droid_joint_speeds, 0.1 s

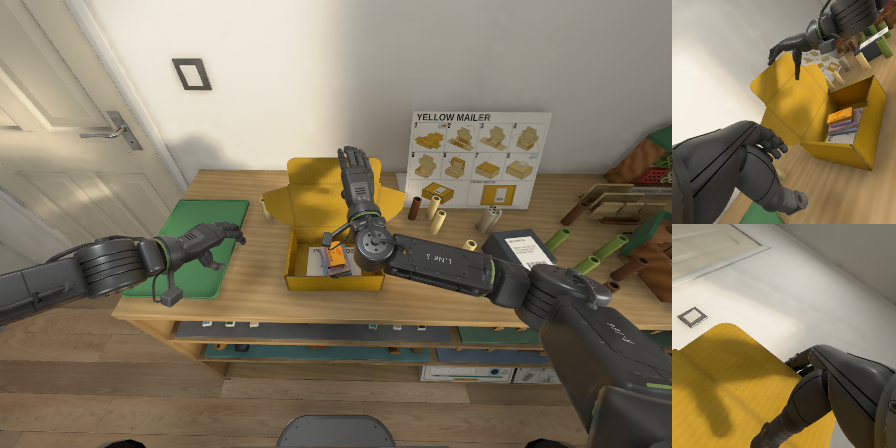R joints 53 31 -78 110 -46 -65 93, 591 -17 265, 90 16 -41, 40 7 91, 81, tips 13 -11 103, 18 89 104, 4 90 105, -10 90 102, -24 88 86. L joints 84 85 -107 133 35 -22 45, 441 224 173, 28 -19 -94, -77 53 -34, 52, tips 12 -7 105, 18 -71 105, 3 -72 105, -10 -72 102, -23 -73 92. Torso joints 803. Base. Head 0 49. Camera 132 1 620, 66 0 -75, 0 -100 0

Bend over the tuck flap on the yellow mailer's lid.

[-0.10, 0.02, -0.04, 0.03, -0.12, -0.04, 0.05, 0.00, 0.000, 0.000, 0.000, 0.000, 0.000, 0.000, 0.000, 0.000, 0.000, 0.000, 0.000, 0.000, 0.000, 0.000, 0.000, 0.00, 0.00, 0.00, 0.00, 0.00, 0.00, 0.00, 0.34, 0.000, 0.000, 0.000, 0.000, 0.000, 0.000, 0.000, 0.000, 0.000, 0.000, 0.000, 0.000, 0.000, 0.000, 0.000, 0.000, 0.000, 0.000, 0.00, 0.00, 0.00]
